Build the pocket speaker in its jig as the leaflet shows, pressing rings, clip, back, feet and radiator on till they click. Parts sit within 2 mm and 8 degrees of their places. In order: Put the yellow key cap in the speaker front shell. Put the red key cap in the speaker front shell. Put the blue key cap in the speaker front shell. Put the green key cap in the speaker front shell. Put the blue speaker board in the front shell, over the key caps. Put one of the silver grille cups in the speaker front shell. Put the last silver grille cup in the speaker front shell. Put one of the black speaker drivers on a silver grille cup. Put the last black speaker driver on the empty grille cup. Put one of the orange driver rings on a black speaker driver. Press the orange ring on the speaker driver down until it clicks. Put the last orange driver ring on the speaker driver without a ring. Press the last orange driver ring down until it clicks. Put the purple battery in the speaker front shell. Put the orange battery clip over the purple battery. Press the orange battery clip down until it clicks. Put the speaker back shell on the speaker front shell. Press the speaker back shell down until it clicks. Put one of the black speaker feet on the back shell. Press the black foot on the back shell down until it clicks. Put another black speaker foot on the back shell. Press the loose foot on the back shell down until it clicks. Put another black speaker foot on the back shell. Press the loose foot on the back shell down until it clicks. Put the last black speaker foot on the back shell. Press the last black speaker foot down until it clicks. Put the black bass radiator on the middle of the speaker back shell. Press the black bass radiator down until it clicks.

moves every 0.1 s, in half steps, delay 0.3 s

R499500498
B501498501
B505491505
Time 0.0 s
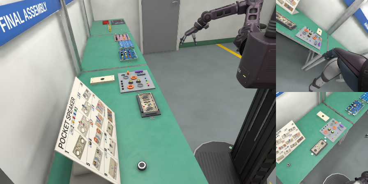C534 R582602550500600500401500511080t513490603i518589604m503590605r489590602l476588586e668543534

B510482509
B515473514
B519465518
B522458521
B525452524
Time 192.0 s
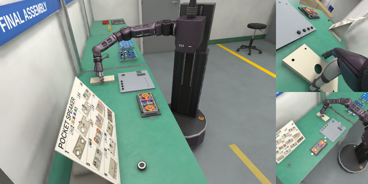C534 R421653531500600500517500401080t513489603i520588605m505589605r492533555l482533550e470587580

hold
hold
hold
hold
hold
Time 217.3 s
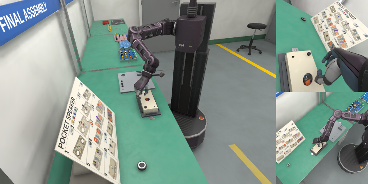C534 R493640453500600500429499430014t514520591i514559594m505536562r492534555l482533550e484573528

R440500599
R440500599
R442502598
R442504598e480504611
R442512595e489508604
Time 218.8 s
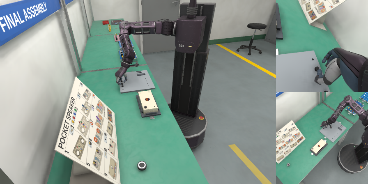C534 R462651503500600500429500430014t514521591i514558592m505536562r492534555l482533550e470577580

R500526500
R502520499
R501514502
R500508500
R503506500
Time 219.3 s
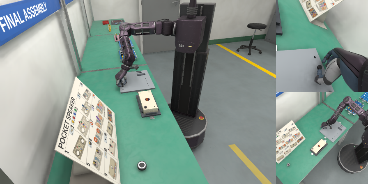C534 R461657503499600499429498430014t514521591i514558592m505536562r492534555l482533550e470580579

R503502500
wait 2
Rt500505500i500495500
hold
Ri500495500
Ri500495500
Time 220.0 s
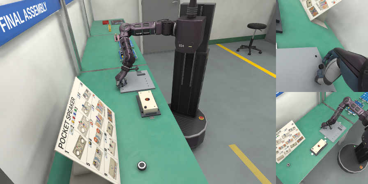C534 R461658503499600499429498430013t514521591i514558592m505536562r492534555l482533550e470580579

Rt500501500i500495500
Rt500497500i501495500
Rt500498500i500499500
Rt500502499i500499499m500500499r500500499l500500499
R502490499m500500498r500500498l500500498
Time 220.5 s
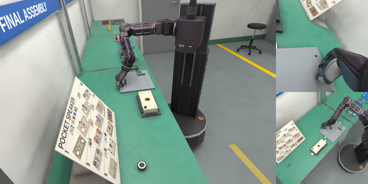C534 R461658503499600499429498430005t514526591i515550592m505536562r492534555l482533550e470580579

R502472499i500498499m500500497r500500497
R507448492l500500498
R517426479500498500500i500497499m500500498l500500498
R534422459m500500498r500501499l500501498
R551438435500496500500t500502499
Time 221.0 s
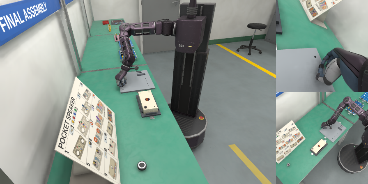C534 R461655503499600499429498430004t514526590i515549591m505536560r492534553l482533548e470579580

R562462420r500501499
R566480412500498500500
R567494410502498499500
R570498411500496500500
R570500411500496500500e528496398
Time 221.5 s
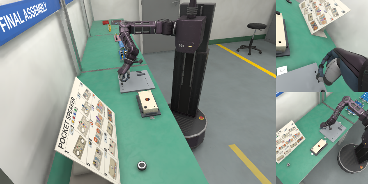C534 R471640489499600499430498428004t514526590i515549591m505536558r492535551l482534546e470574566

R570498411500496500500e534496400
R570498411e543496401
R570500411500496500500
R569500412
R569498412
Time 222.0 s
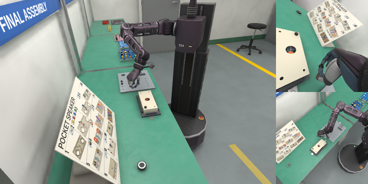C534 R488640466500600500432500427004t514526590i515549591m505536558r492535551l482534546e478573539

R569504412500496500500
R567512413e571518425
R556524429e568520438
R539534455498498501500
R517532479
